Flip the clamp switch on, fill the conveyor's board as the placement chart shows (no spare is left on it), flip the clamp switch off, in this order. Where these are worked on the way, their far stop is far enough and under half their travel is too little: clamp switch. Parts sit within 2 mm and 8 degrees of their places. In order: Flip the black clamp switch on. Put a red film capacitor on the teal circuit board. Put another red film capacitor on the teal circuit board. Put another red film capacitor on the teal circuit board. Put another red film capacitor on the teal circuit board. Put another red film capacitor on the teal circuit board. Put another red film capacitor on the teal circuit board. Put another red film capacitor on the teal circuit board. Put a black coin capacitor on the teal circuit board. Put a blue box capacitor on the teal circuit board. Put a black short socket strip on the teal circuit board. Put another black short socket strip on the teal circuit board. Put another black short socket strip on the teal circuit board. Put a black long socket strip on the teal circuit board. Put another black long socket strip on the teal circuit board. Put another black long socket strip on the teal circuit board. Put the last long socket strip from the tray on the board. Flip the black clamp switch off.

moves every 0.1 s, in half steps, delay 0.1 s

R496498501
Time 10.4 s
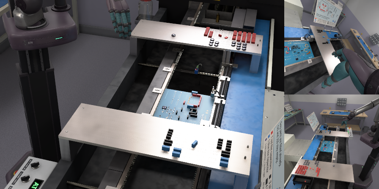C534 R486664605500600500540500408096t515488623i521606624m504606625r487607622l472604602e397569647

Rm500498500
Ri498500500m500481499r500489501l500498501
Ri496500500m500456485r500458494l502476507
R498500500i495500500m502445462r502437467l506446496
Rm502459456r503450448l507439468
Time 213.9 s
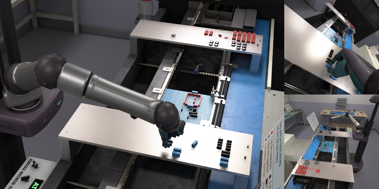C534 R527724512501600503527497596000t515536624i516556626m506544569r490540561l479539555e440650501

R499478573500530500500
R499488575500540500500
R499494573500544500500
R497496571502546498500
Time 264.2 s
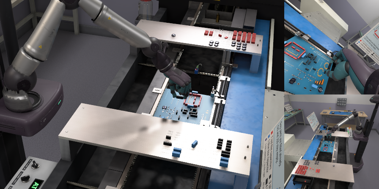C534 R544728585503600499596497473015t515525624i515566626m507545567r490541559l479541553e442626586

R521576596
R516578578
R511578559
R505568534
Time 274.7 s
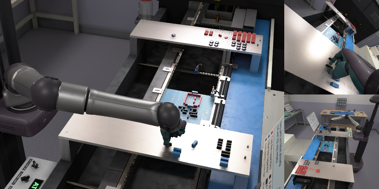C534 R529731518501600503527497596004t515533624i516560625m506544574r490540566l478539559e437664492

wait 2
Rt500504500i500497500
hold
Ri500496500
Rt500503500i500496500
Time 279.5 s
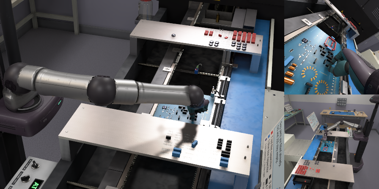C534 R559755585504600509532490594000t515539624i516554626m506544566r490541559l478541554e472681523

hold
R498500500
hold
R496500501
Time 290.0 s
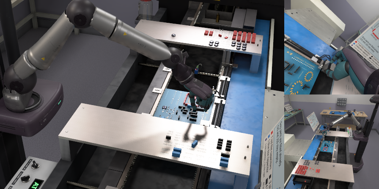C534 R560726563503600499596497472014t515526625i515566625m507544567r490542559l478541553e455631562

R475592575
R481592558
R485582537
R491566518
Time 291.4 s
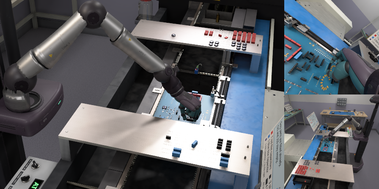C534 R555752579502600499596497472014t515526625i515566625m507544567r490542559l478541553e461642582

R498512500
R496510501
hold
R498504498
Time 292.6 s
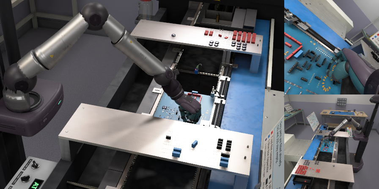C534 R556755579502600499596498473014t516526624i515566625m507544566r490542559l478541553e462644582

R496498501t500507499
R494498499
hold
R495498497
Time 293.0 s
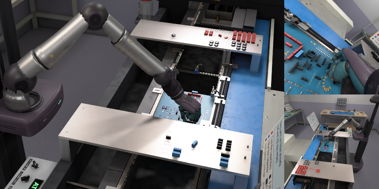C534 R555755579502600499596498473014t516526624i515566625m507544566r490542559l478541553e462644583

R497498496
R499498496
R500500498
hold
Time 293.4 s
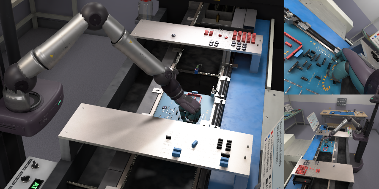C534 R555755579502600499596498473014t516526624i515566625m507544566r490542559l478541553e462643583

R498502500
hold
hold
Rt499507499
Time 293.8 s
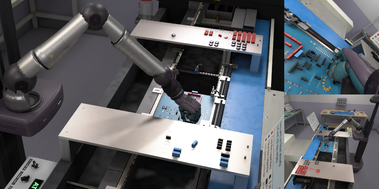C534 R556756579502600499596498473014t516526624i515566625m507544566r490542559l478541553e462644583

hold
hold
R498502498
hold
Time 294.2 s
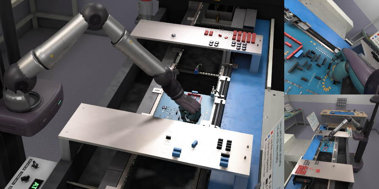C534 R556756579502600499596498473014t515526624i515566625m507544566r490542559l478541553e462644583

hold
R498496498
R498488498
R498486498
R496486499
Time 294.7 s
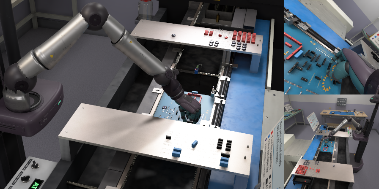C534 R556755579502600499596498473014t515526625i515566625m507544566r490542559l478541553e462644582

hold
hold
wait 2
R500500500
R500504500500502498500
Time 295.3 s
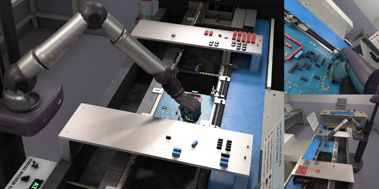C534 R555754579502600499596498473014t515526625i515566625m507544566r490542559l478541553e461643582

R498506500
R496506499t502508498i501494499
R497504496
hold
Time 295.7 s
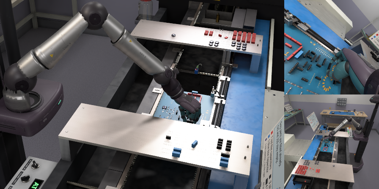C534 R555755579503600499596497472014t515526624i515566626m507544566r490542559l478541553e462643584

hold
R500500498
hold
R500500498t500506499i501492499
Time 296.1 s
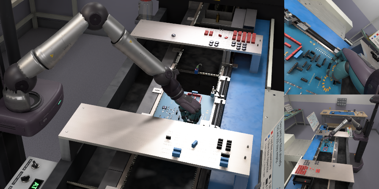C534 R556755579503600499596497472014t516527624i515567626m507544566r490542559l478541553e462644584

hold
R498500500
R496500501
R494500501
hold
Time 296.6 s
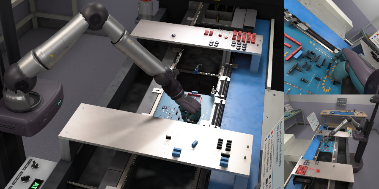C534 R556755579503600499596497472014t516526624i515566626m507544566r490542559l478541553e462644584

R494500499
R495500497
hold
R499500496
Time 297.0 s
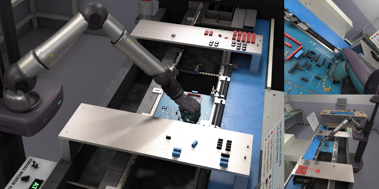C534 R555756579503600499596497472014t516526624i515566626m507544566r490542559l478541553e462644584

hold
R500500498
R498502500
hold
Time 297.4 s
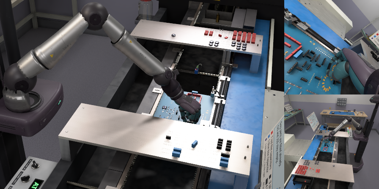C534 R556756579503600499596497472014t516526624i515566626m507544566r490542559l478541553e462644584

hold
hold
R498496498
R498490498
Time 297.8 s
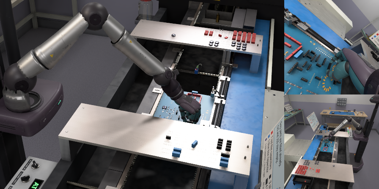C534 R556756579503600499596497472014t516526624i515566626m507544566r490542559l478541553e462644584

R498488498
R498486498
hold
hold
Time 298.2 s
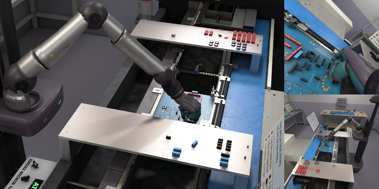C534 R556754579503600499596497472014t516526624i515566626m507544566r490542559l478541553e462643583

hold
R498502498500498500500
R498504498
R497506496
R498504498500498500500
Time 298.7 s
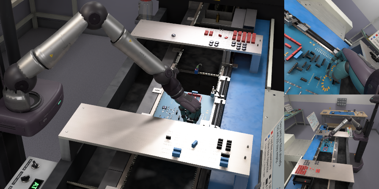C534 R556754579503600499596497473014t516526624i515566626m507544566r490542559l478541553e462643583

R498502498
R498502498
hold
hold
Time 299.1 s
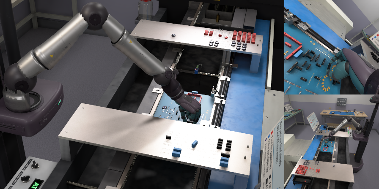C534 R556755579503600499596497473014t516526624i515566626m507544566r490542559l478541553e462643583

R500500498
hold
hold
R498498500
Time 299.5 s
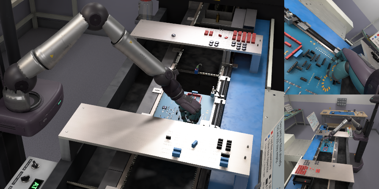C534 R556756579503600499596497473014t516526625i515566626m507544566r490542559l478541553e462644583

hold
R496498501
hold
R494498499
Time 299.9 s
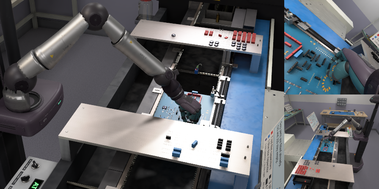C534 R556756579503600499596497473014t516526625i515566626m507544566r490542559l478541553e462644583

R495498497
R497498494
hold
R500498498
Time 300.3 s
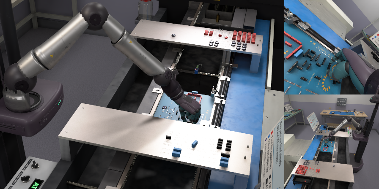C534 R555756579503600499596497473014t516526625i515566626m507544566r490542559l478541553e462644583

R500500500
hold
hold
R498500498
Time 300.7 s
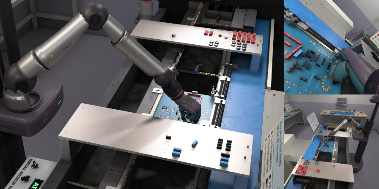C534 R556756579503600499596497473014t516526625i515566626m507544566r490542559l478541553e462644583

hold
hold
hold
Rt499505499i500495498
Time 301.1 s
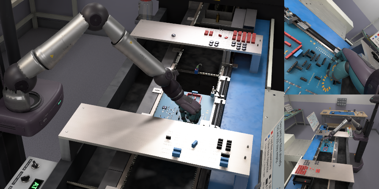C534 R556756579503600499596497473014t516526625i515566626m507544566r490542559l478541553e462644583

Rt500502500i500498500
Rt500499500i500501500
Rt500497500i500503500
Rt500495500i500505500
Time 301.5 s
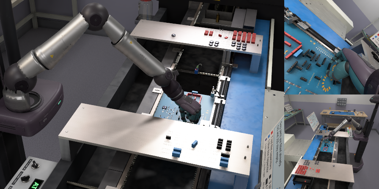C534 R556756579503600499596497473016t515524625i515567626m507544566r490542559l478541553e462644583

R498500500t500494499i500507499m500499503r500500502l500500502
Rt500499500i500504500m500498504l500500503
Ri500501499m499500506
R496498499m499501505r500500502l501498503
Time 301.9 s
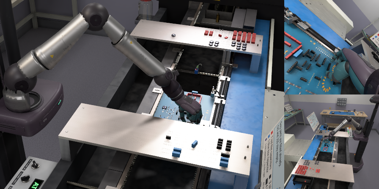C534 R556756579503600499596497473022t515521624i515573626m507542569r490542561l478541555e463644583

Rt500501500m500501504r500500502l501498503
Ri500499500r500500502l501499503
R498492498r500500502
R498484498r500500502l500500501e498492486
R498466498
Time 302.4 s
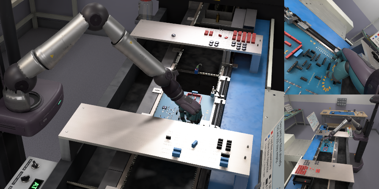C534 R556756579503600499596497473020t515522624i515572625m507543574r490541564l479539559e462644583

R499448494r500499501
R503424479
R508404462r500499501
R513394441
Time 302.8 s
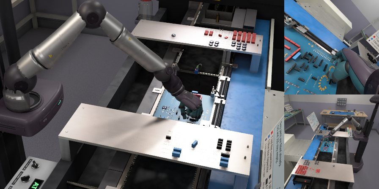C534 R556749578503600499596497473020t515523624i515572625m507543574r490541565l478539559e460639578

R515392429
R519400416
R524410405
R526432391
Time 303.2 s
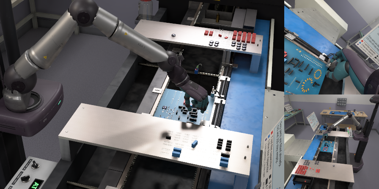C534 R559730567503600499596497473020t515523624i515572625m507543574r490540566l479539559e455632565

R528452382
R531474374
R533488371
R532496370500502500500
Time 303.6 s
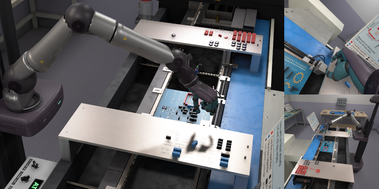C534 R565721547503600499596497474020t515523624i515572625m507543574r490540566l479539559e455633551

R532496370
R531498370
R531500372
R528502382
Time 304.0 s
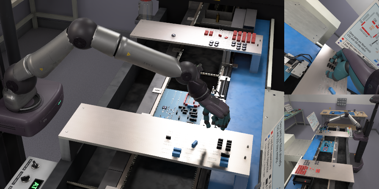C534 R571721525502600499596497473020t515523624i515572625m507543574r490540566l479539559e459640538

R525506397
R517516427
R509524456
R503520481
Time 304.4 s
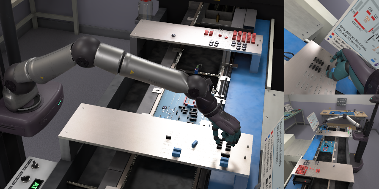C534 R576722507502600499596497473020t515523624i515572625m507543574r490540566l479539559e462650528

hold
hold
hold
R496508499
